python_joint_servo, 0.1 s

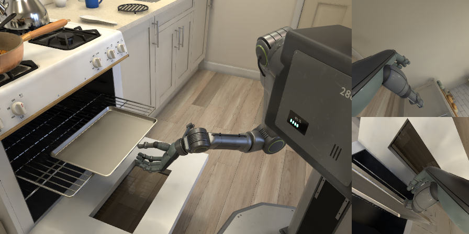R joints -20 7 127 -20 -59 -146, 451 -455 588, 86 -52 4, 3 -2 -100, 30, tips 18 32 148, 25 80 149, 5 80 149, -15 81 144, -33 83 130. L joints 4 50 121 -10 -46 151, 661 507 894, 93 -37 3, -38 -93 4, 114, tips 18 13 147, 25 -124 148, 5 -124 149, -15 -125 145, -33 -123 122. Torso joints 518. Camera 663 385 1340, -32 -76 -56, -93 37 3
right.servo_j([-0.348, 0.128, 2.209, -0.356, -1.035, -2.549])
right.gripper.move(0.030)
right.move_thumb(0.018, 0.032, 0.148)
right.move_index(0.025, 0.080, 0.149)
right.move_middle(0.005, 0.080, 0.149)
right.move_ring(-0.015, 0.081, 0.144)
right.move_little(-0.033, 0.083, 0.130)
left.servo_j([0.069, 0.880, 2.110, -0.183, -0.804, 2.637])
left.gripper.move(0.114)
left.move_thumb(0.018, 0.013, 0.147)
left.move_index(0.025, -0.124, 0.148)
left.move_middle(0.005, -0.124, 0.149)
left.move_ring(-0.015, -0.125, 0.145)
left.move_little(-0.033, -0.123, 0.122)
torso.move(0.518)

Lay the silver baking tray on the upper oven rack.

right.servo_j([-0.278, 0.188, 2.154, -0.365, -1.086, -2.469])
right.move_index(0.025, 0.081, 0.149)
right.move_ring(-0.015, 0.082, 0.144)
